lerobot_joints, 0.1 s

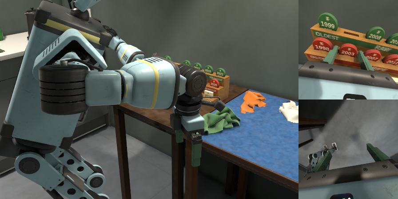R joints 62 105 -41 120 -81 80 -161, 336 -507 957, 0 0 -100, 0 -100 0, 110. L joints 98 56 -107 106 -6 -80 -64, 597 399 851, 82 48 -31, 50 -86 0, 62. Torso joints 412. Base. Camera 63 -1168 1442, 22 88 -42, 96 -26 -4
{"right_j1.pos": 62.1, "right_j2.pos": 105.5, "right_j3.pos": -41.5, "right_j4.pos": 119.6, "right_j5.pos": -81.2, "right_j6.pos": 80.0, "right_j7.pos": -160.9, "right_grip.pos": 100, "left_j1.pos": 97.5, "left_j2.pos": 55.6, "left_j3.pos": -107.5, "left_j4.pos": 106.3, "left_j5.pos": -6.1, "left_j6.pos": -80.1, "left_j7.pos": -64.2, "left_grip.pos": 56, "t1.pos": 411.8, "forward.pos": 0.0, "left.pos": 0.0, "turn_left.pos": 0.0}

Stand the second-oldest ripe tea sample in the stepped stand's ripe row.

{"right_j1.pos": 62.1, "right_j2.pos": 105.5, "right_j3.pos": -41.5, "right_j4.pos": 119.6, "right_j5.pos": -81.2, "right_j6.pos": 80.0, "right_j7.pos": -160.9, "right_grip.pos": 100, "left_j1.pos": 97.5, "left_j2.pos": 55.6, "left_j3.pos": -107.5, "left_j4.pos": 106.4, "left_j5.pos": -6.1, "left_j6.pos": -80.2, "left_j7.pos": -64.2, "left_grip.pos": 62, "t1.pos": 411.8, "forward.pos": 0.0, "left.pos": 0.0, "turn_left.pos": 0.0}
